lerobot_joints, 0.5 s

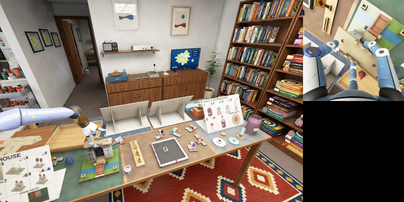R joints 33 54 -21 61 2 53 -134, 488 -502 183, -2 -34 -94, 3 94 -34, 69, tips 0 -49 147, 34 19 153, -34 18 153. Torso joints 580. Base. Camera -213 -653 801, 84 -26 -47, -31 -95 -2
{"j1.pos": 33.5, "j2.pos": 54.0, "j3.pos": -21.0, "j4.pos": 61.5, "j5.pos": 2.3, "j6.pos": 52.9, "j7.pos": -133.7, "grip.pos": 48, "thumb_x.pos": 0.0, "thumb_y.pos": -49.2, "thumb_z.pos": 146.9, "index_x.pos": 34.4, "index_y.pos": 19.1, "index_z.pos": 153.1, "middle_x.pos": -33.8, "middle_y.pos": 18.4, "middle_z.pos": 152.8, "t1.pos": 580.1, "forward.pos": 0.0, "left.pos": 0.0, "turn_left.pos": 0.0}

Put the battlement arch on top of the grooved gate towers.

{"j1.pos": 29.6, "j2.pos": 52.9, "j3.pos": -23.0, "j4.pos": 66.7, "j5.pos": -0.2, "j6.pos": 47.7, "j7.pos": -131.2, "grip.pos": 38, "thumb_x.pos": 0.0, "thumb_y.pos": -49.3, "thumb_z.pos": 147.0, "index_x.pos": 27.2, "index_y.pos": 18.0, "index_z.pos": 152.4, "middle_x.pos": -26.6, "middle_y.pos": 17.3, "middle_z.pos": 152.0, "t1.pos": 580.2, "forward.pos": 0.0, "left.pos": 0.0, "turn_left.pos": 0.0}
